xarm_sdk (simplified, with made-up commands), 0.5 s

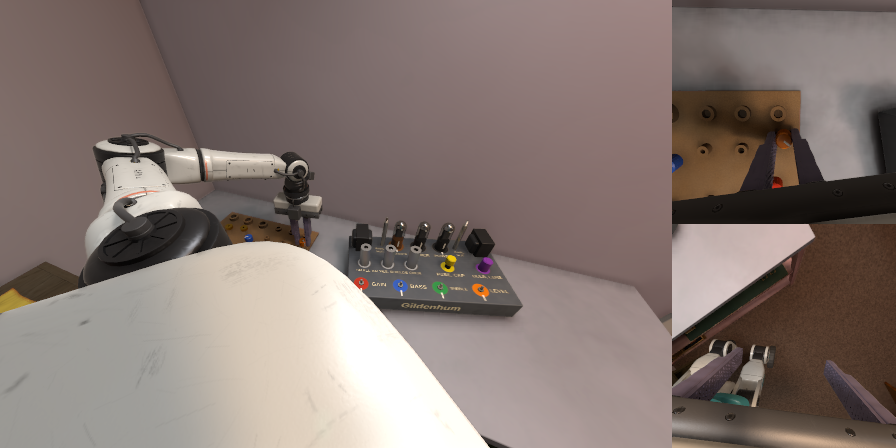R 330 -260 1092, 0 0 -100, 0 -100 0, 128. L 261 588 826, 0 0 -100, 78 -63 0, 24. Base. Head 62 40. Camera 110 75 1335, 36 68 -64, 88 -47 0
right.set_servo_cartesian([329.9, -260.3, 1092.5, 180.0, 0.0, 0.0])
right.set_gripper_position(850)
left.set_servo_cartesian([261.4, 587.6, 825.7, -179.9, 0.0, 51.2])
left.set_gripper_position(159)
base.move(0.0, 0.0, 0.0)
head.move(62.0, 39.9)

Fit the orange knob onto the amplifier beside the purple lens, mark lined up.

left.set_servo_cartesian([261.6, 586.4, 905.6, -180.1, -0.3, 48.4])
left.set_gripper_position(0)
